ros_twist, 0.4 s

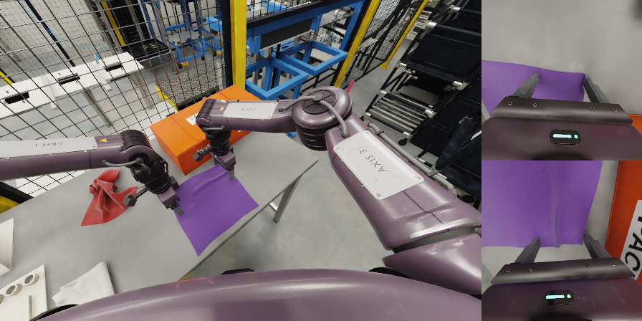R 545 22 20, -2 -1 -100, 81 58 -2, 89. L 421 209 19, -2 -1 -100, 82 58 -2, 91. Base. Head -6 53. Camera 131 -6 622, 60 -6 -80, -10 -100 0

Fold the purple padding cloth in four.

right_twist: {linear: {x: 0.018, y: 0.013, z: -0.002}, angular: {x: 0.04, y: -0.06, z: 0.00}}
right_gripper: {position: 0.064}
left_twist: {linear: {x: 0.019, y: 0.013, z: -0.002}, angular: {x: 0.02, y: -0.02, z: 0.00}}
left_gripper: {position: 0.063}
cmd_vel: {linear: {x: 0.000, y: 0.000}, angular: {z: 0.000}}
head: {pan: 0.00, tilt: 0.00}
